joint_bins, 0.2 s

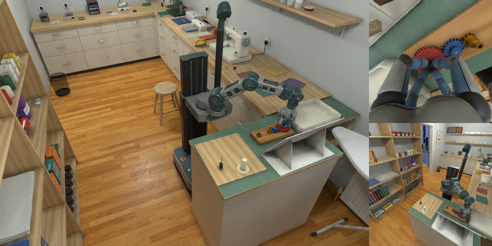R joints -3 -42 44 64 -22 76 -127, 519 370 953, -12 0 -99, -97 -22 12, 22, tips 0 -21 156, 20 0 157, 0 20 157, -20 0 157. Torso joints 588. Base. Camera 1497 -742 2070, -72 28 -63, 39 92 -3

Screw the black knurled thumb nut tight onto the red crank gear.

116 142 121 141 135 123 189 11 128 128 128 127 128 128 128 127 128 128 128 128 128 128 128 128
